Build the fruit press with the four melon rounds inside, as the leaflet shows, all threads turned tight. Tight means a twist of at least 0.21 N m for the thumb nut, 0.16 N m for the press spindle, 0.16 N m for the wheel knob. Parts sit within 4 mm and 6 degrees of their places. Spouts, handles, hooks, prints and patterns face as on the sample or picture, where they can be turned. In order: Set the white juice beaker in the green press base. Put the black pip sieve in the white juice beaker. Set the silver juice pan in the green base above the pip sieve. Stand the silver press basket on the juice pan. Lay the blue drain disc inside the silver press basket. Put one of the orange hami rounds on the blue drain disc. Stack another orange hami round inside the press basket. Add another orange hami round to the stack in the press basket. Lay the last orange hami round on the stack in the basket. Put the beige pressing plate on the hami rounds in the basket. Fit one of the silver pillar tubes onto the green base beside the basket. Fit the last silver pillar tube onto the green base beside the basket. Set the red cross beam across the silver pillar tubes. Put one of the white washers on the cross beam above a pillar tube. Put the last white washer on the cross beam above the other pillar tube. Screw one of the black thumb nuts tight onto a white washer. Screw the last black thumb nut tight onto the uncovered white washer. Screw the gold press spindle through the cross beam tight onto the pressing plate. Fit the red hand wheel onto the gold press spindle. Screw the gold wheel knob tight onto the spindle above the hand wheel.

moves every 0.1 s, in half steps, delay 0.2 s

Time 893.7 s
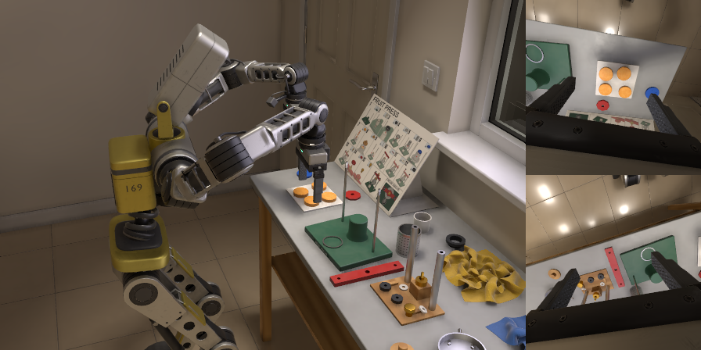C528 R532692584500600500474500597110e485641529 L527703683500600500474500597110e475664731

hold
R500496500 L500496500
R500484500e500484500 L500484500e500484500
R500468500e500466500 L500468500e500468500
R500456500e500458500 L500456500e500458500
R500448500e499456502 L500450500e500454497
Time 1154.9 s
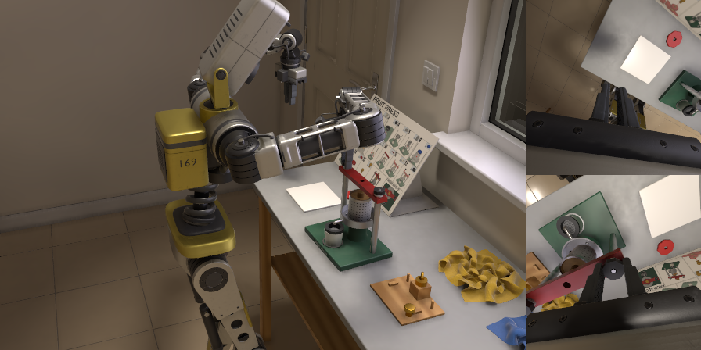C528 R565709651500600501513499599029e564645579 L524688723500600500562500421012e460657745

R501500498499610502500e495482504
R500500497499610502500
R501500496502610501500
R501500496502610501500
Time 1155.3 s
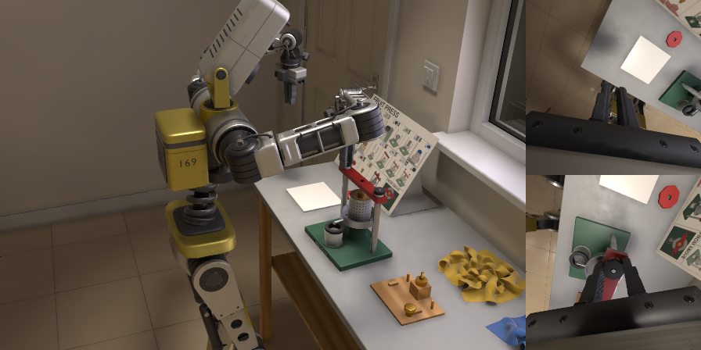C528 R565709651501600500575499566029e563641580 L524688723500600500562500421012e460657745

R501500496500610503500
R500500497499610502500e492478504
R498500496499610502500
R498500496500610503500
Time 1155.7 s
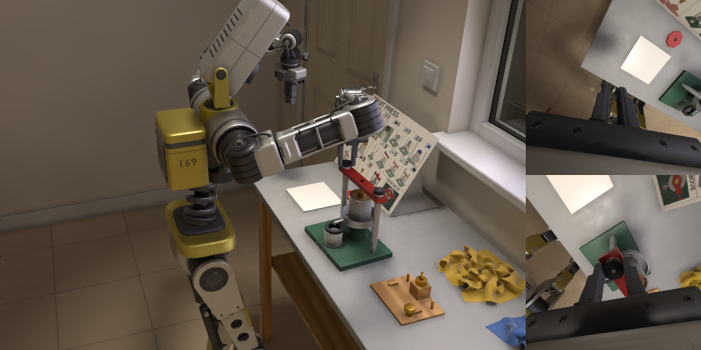C528 R565709651501600500599499489029e562638580 L524688723500600500562500421012e460657745

R498500496502610501500
R498500496500610503500
R498500496500610503500e488476506
R498500496502610501500
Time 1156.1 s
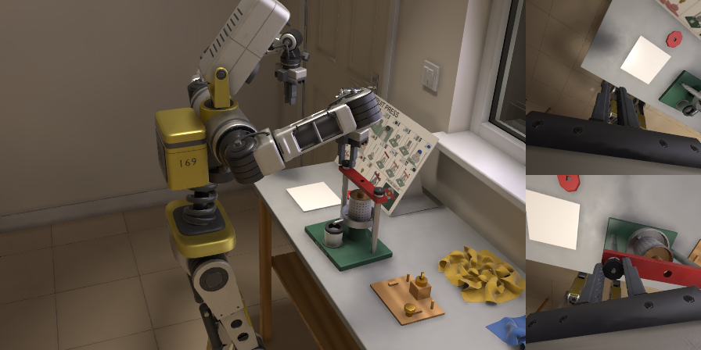C528 R565709651501600500559500420029e561634581 L524688723500600500562500421012e460657745

R497500498502610501500
R497500498502610501500
R497500498502610501500
R497500498502610501500
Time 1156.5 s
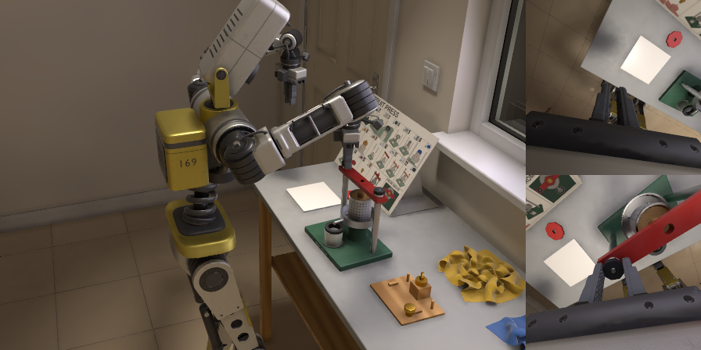C528 R565709651501600499471500404029e558629584 L524688723500600500562500421012e460657745

R497500498502610501500
R498500499503610500500
R498500499503602500510e478472514
R498500499503564500509
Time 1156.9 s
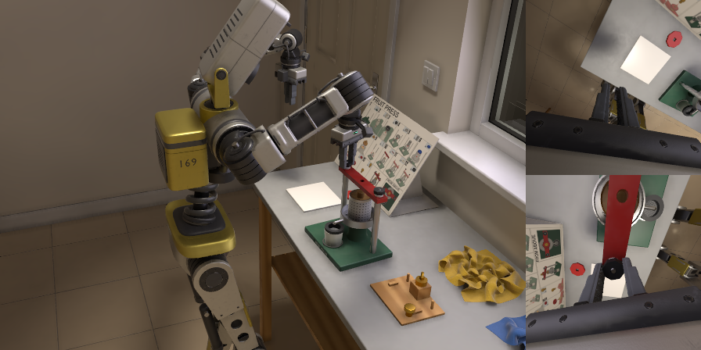C528 R565710651500600499410500456029e554624586 L524688723500600500562500421012e460657745

R498500499503524500500
hold
hold
hold
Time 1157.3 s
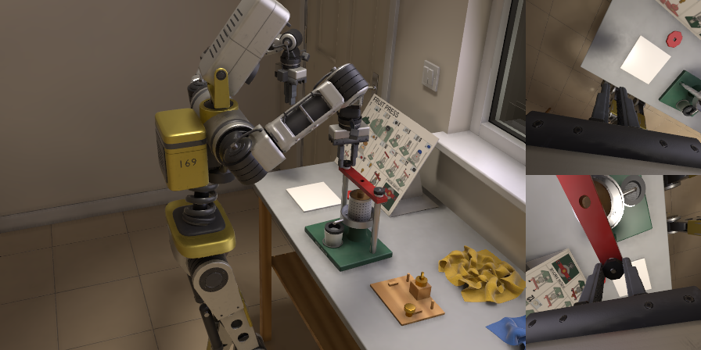C528 R565710650500600500403500475029e552622587 L524688723500600500562500421012e460657745

R499500502500492500500
R500500503500454500500
R499500502500414500500
R501500498500398500500
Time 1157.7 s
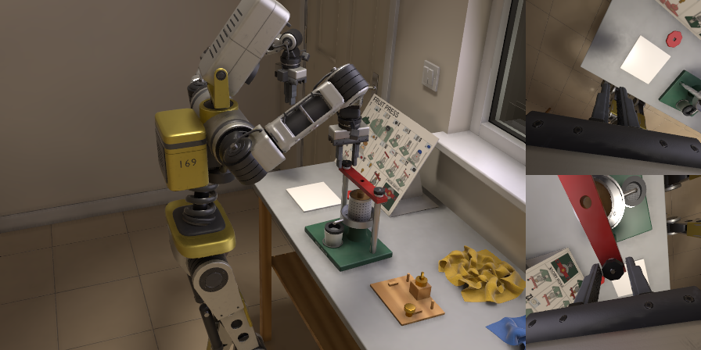C528 R565710651500600500412500452038e553623587 L524688723500600500562500421012e460657745

R500500500500396500500
R500500500501396498500
R500500500501394498500
R500500500500394500500
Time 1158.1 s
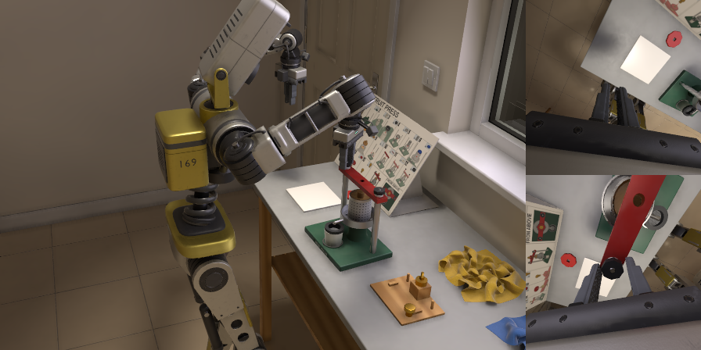C528 R565709650500600501473501404038e557628583 L524688723500600500562500421012e460657745

R500500500498394499500
R500500500498394499500
R500500500500396500500e509516494
R500500500500396500500
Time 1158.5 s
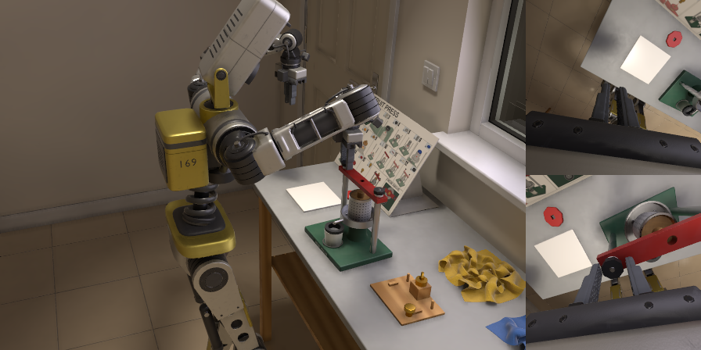C528 R565709650500600500542500409038e560633582 L524688723500600500562500421012e460657745

R500502500500394500500
R500502500500394500500
R500500500500394500500
R500500500500394500500
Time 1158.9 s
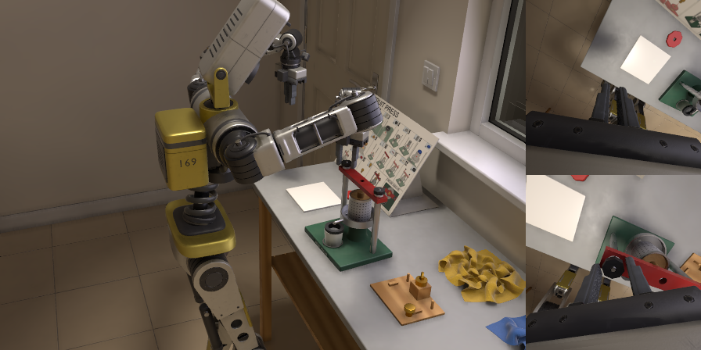C528 R565710650500600500594500466038e562637580 L524688723500600500562500421012e460657745

R500500500500396500500e504512498
R500500500500396500500
R500500500501394498500
R500500500501394498500
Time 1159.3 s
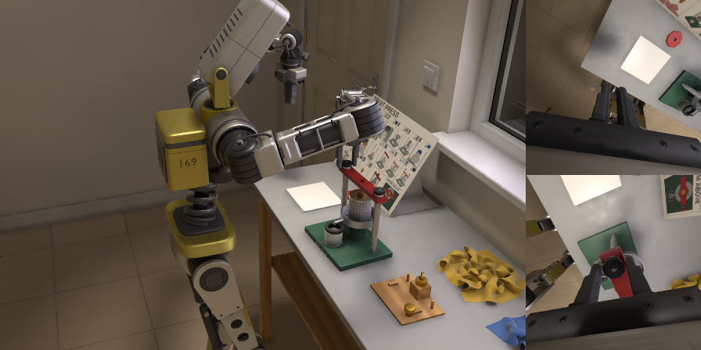C528 R565709650500600500585500553038e563641579 L524688723500600500562500421012e460657745

R500500500500394500500
R500500500498394499500
R500500500498396499500e501506498
R500500500500396500500
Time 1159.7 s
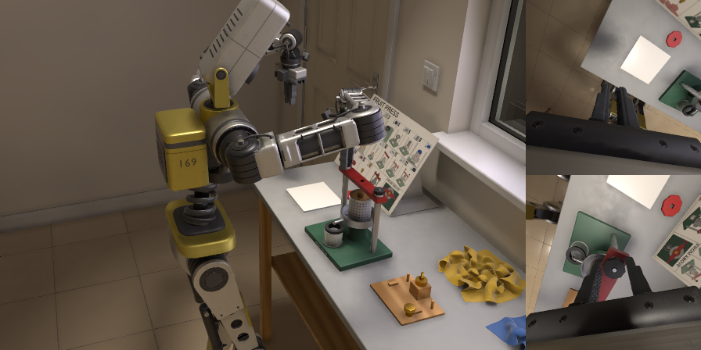C528 R565710650500600501530499595038e564645579 L524688723500600500562500421012e460657745

R500500500500394500500
R500500500500394500500
R500500500498394499500
R500500500498394499500
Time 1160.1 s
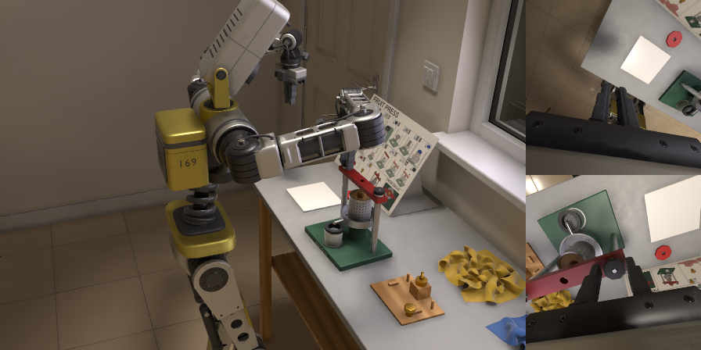C528 R565709650500600501444499583038e565647578 L524688723500600500562500421012e460657745

R499502502500402500500e500504503
R500500500500440500500
R500498500500478500500
hold
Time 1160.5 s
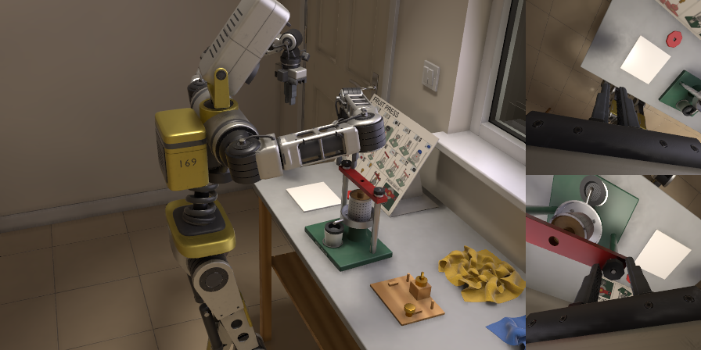C528 R565710650500600500409500541038e565648578 L524688723500600500562500421012e460657745

hold
R500502500500518500500
R500502500500530500462
R500500500500522500500
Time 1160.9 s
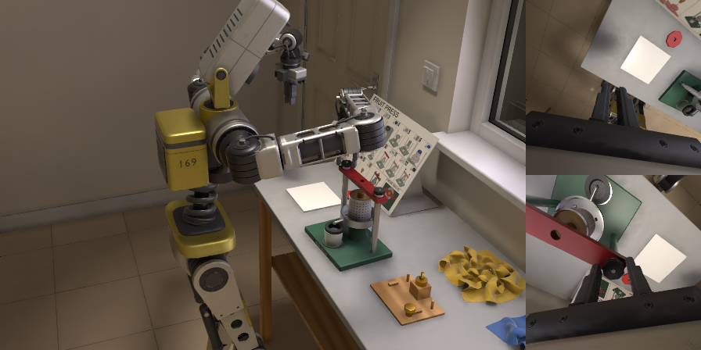C528 R565710650500600500410500544038e565648578 L524688723500600500562500421012e460657745

hold
hold
R500498500500506500500
R500498500500542500500
